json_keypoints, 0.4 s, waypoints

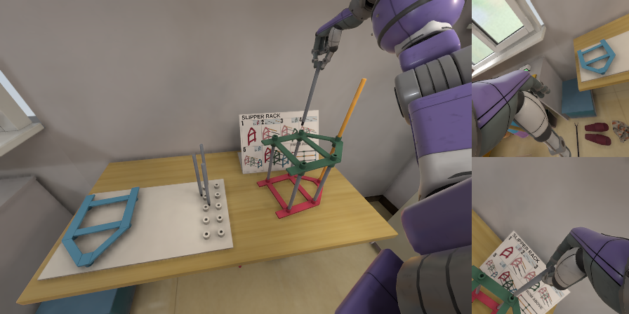R 488 -604 495, 4 0 -100, 99 -13 4, 1, tips 15 37 124, 16 60 125, 7 45 62, -10 43 56. L 295 456 366, 0 0 -100, -100 0 0, 96, tips 15 12 123, 21 -106 124, 4 -106 125, -13 -107 122. Base. Head -34 38. Camera 139 -48 592, 65 -44 -62, -56 -83 0
{"right": {"points": [483.9, -603.7, 615.3, 478.1, -602.4, 495.0, 498.8, -605.1, 495.8], "thumb": [15.2, 36.7, 124.0], "index": [16.0, 59.8, 125.0], "middle": [6.6, 45.3, 62.3], "ring": [-9.9, 42.7, 55.8]}, "left": {"points": [294.9, 456.4, 485.7, 237.3, 456.2, 365.6, 353.3, 456.1, 365.9], "thumb": [15.0, 12.0, 123.1], "index": [21.1, -105.7, 124.2], "middle": [4.0, -106.2, 125.3], "ring": [-12.6, -106.9, 121.5]}, "base": [0.0, 0.0, 0.000], "head": [-0.593, 0.663]}

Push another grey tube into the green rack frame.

{"right": {"points": [483.7, -603.2, 602.9, 478.6, -602.5, 482.6, 498.4, -605.2, 483.4], "thumb": [16.9, 46.8, 121.2], "index": [17.4, 49.7, 121.8], "middle": [6.6, 45.3, 62.2], "ring": [-9.9, 43.5, 55.8]}, "left": {"points": [294.7, 456.3, 485.5, 237.0, 456.1, 365.3, 353.0, 455.9, 365.6]}, "base": [0.0, -0.2, 0.000]}
